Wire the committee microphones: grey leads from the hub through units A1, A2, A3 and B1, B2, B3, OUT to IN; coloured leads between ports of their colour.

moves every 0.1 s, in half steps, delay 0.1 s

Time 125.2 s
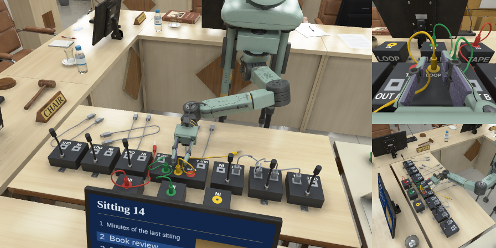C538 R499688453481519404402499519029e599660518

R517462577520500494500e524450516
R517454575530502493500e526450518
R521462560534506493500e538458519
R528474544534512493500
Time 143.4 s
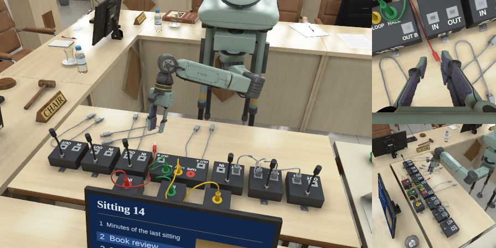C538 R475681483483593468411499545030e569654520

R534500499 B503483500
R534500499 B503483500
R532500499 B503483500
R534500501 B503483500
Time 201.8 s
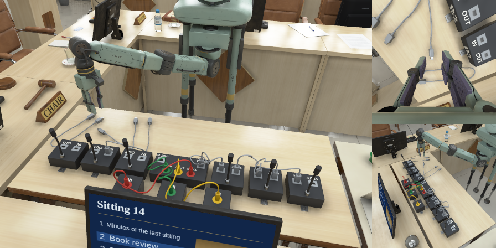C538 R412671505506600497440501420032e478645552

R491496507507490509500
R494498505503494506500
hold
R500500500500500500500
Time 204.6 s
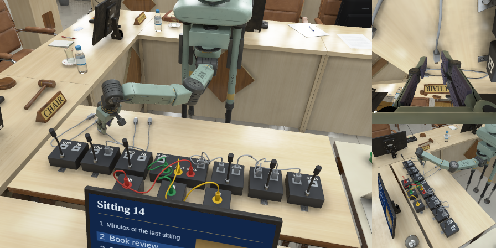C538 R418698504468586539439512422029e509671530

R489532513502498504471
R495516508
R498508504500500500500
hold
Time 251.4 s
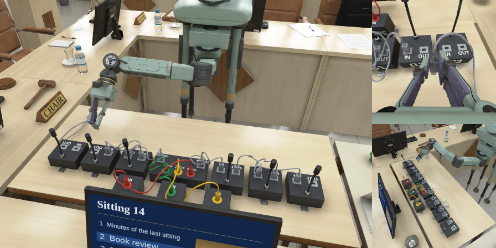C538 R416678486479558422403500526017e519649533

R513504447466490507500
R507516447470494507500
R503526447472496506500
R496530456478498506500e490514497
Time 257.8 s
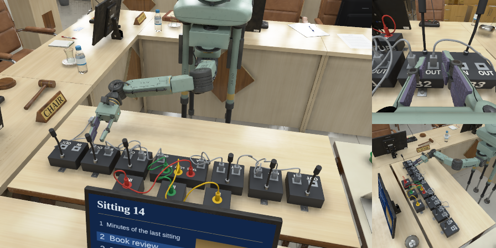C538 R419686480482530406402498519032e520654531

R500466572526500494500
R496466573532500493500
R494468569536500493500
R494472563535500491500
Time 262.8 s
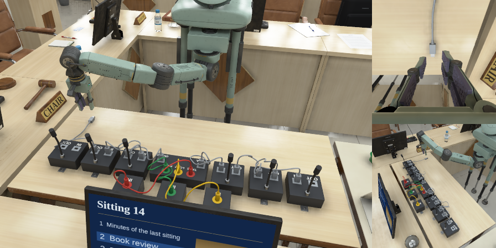C538 R394690527504598520402500519032e476657536

R502562494512500497500e499526492
R502548498508500499500e503524490
R500536500504500500468e505516494
R500520500e504508496
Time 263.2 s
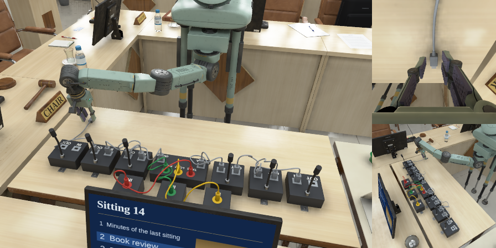C538 R395703526506596529402500520032e476662535

R500508500
hold
hold
hold
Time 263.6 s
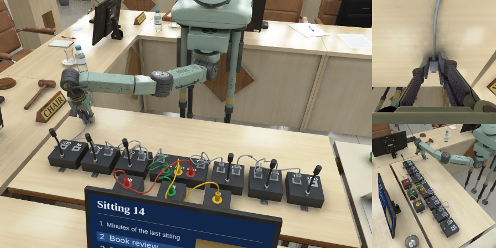C538 R395704526506596529402500520018e476662534

hold
hold
R500484498494500500500
R500466498486500503500
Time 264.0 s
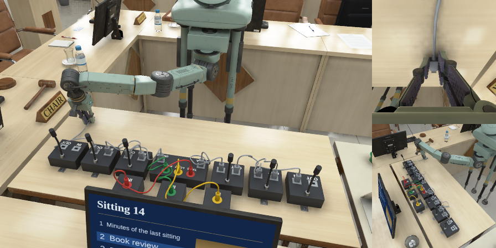C538 R395704526506596528402500520017e476661534

R500444498476500506500
R502436494470500506500
R501438486466500507500
R502450474464500507500
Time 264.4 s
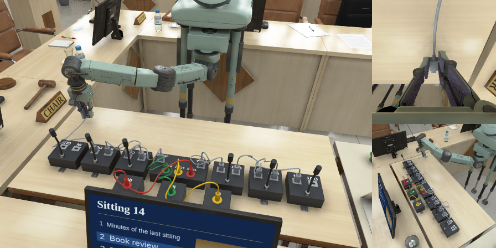C538 R395692525502599510402500520017e481651534

R505468463464500507500
R505480459464500507500
R506484455464500507500
R506484455464500507500
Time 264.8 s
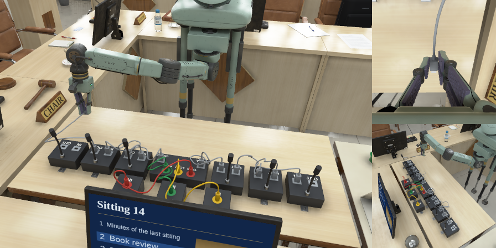C538 R396685517497599483402500520017e486644534

R506486455464500507500
R506488453464500507500e525492492
R504488453464500507500e521508486
R504488453462500507500e521512484
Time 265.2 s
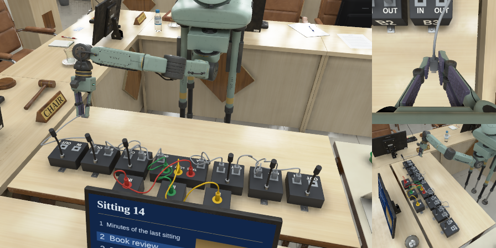C538 R397682506491589455402500520017e492643532

R504488455462500507500e519514484
R506492455464500507500e519518482
R506494453464500507500e519520482
R506492451462498507500e519512488
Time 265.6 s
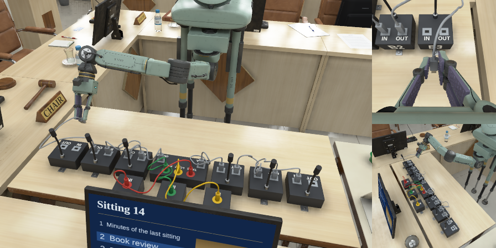C538 R398680497487575435402500520017e496646528

R506494451463498509500e517506491
R504494453462500507500e517512489
R504498453464500507500e513524485
R502504454466500507500e511524487
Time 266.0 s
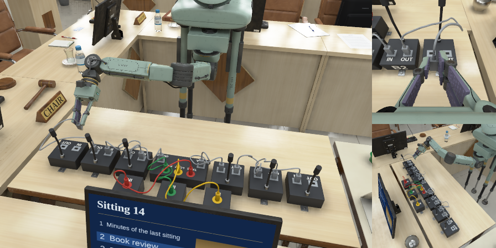C538 R399679486484551416402500519017e499649526

R500514450468500507500
R498524452472500504500
R496530456478500504500e496510498
R493530466486500503500e494506500
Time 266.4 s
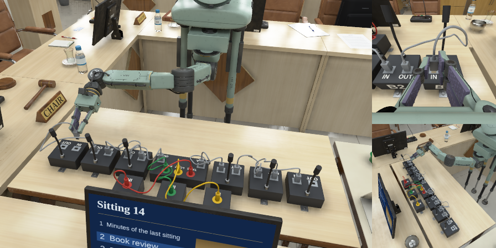C538 R399682476483534408402500519017e499653525

R497516482
R500506496498500500500
hold
hold
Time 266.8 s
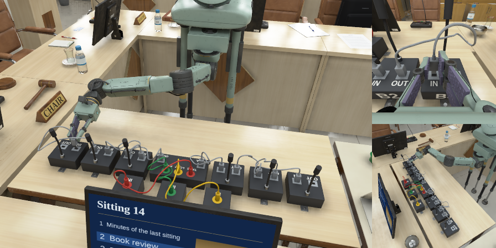C538 R399685473482529406402500519017e499653525

R500502500
R498504500502502500500
R498508498504502502500
R500510498
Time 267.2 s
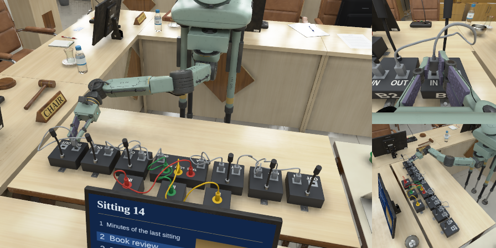C538 R398686473481530407402499519017e499654524

R500512500
R500512500
R500512500
R500512500
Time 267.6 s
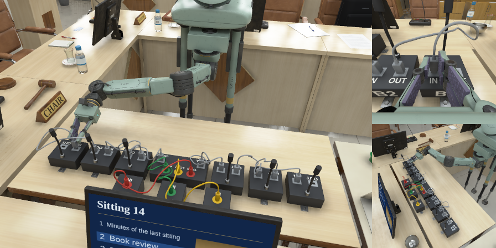C538 R398688473481531407402499519017e499655524

R500514498
R500516498
R500518498504500498500
R500520498
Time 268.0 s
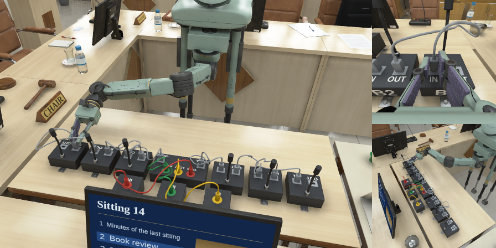C538 R398690473481530407402499520017e499656524

R500524498506500498500
R500528496
R500528496508498497500
R500530496
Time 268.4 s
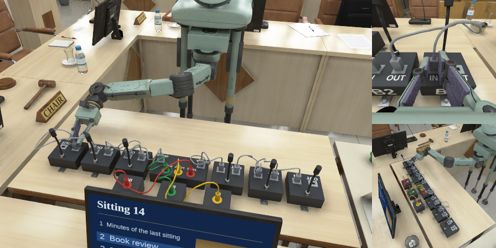C538 R398691473481531407402499519017e499657524

R500534496510500497500
R500538496
R500544494512500497500
R498506496500500500500
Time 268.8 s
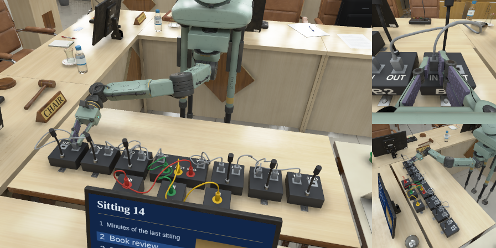C538 R398691473481530407402499519017e498657524

hold
hold
hold
hold
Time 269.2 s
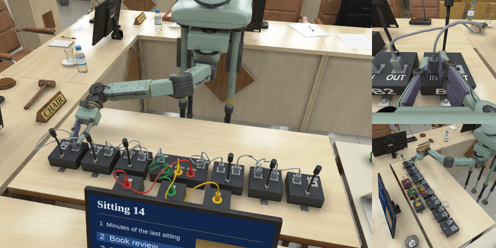C538 R398691473481530406402499519017e499657524

hold
R498508496
R498510496
hold
hold
R498502496
R498496496502500500515
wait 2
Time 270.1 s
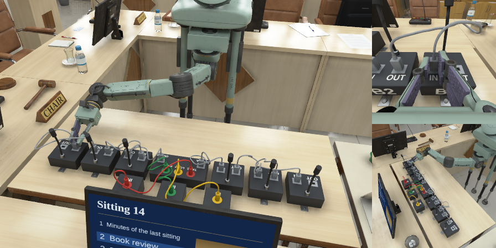C538 R398690473481531407402499519025e498657524

hold
R500500504
R503494518502500500500
R509484535
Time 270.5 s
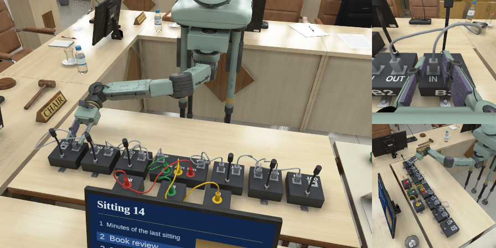C538 R398690474481531407402499519032e499656524

R516474553504500498500
R527470564506500498538
R547468562506500500500
R569470559
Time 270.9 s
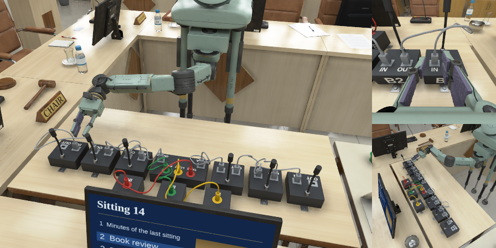C538 R403684486481534408402499520034e504650524

R582472549504498498500
R588474545506498498500
R594474540e578466502
R597478536504498498500
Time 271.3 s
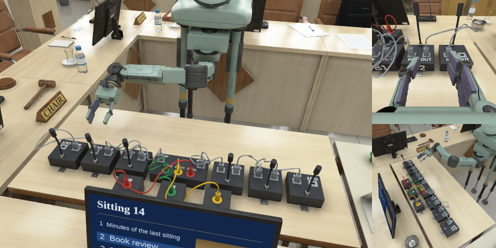C538 R421678496481537409402499520066e519644523

R601480532504498498500
R598484526506498498500
R594486520
R586488515504498498500
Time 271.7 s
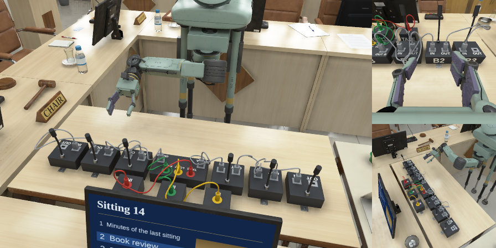C538 R442674503482540410402499520070e538640525

R567492511
R547496508
R524498504
hold
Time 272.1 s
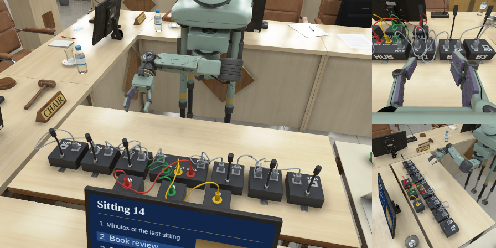C538 R454673505482541410402500519070e549641527

hold
hold
hold
hold
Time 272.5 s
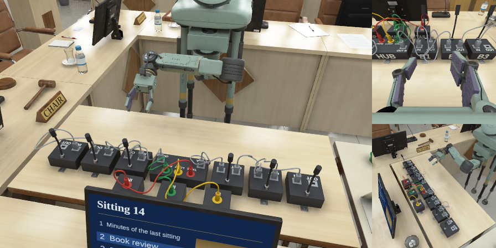C538 R455673505483541410402500519070e549641527

hold
hold
hold
hold
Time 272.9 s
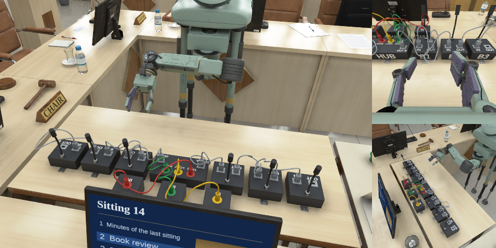C538 R455673505483541410402500519070e549641527

hold
hold
hold
hold
